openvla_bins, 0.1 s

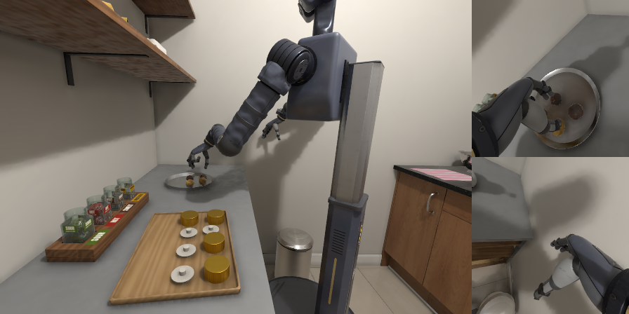R 232 -129 1393, -3 98 22, -78 -16 61, 96, tips 15 -12 123, 21 106 124, 4 106 125, -13 107 122, -28 104 102. L -197 50 1135, -2 98 22, 100 4 -8, 52, tips 15 -13 124, 24 -80 125, 6 -80 125, -10 -41 66, -22 -39 60. Base. Camera 395, 2 -98 -22

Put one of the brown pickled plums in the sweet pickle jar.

128 128 128 128 128 128 255 128 128 128 128 128 128 128 128 128 128 128 128 128 128 128 130 134 135 128 128 128 139 128 128 128 128 128 128 128 128 128 128 128 128 128 128 128 128 128 128
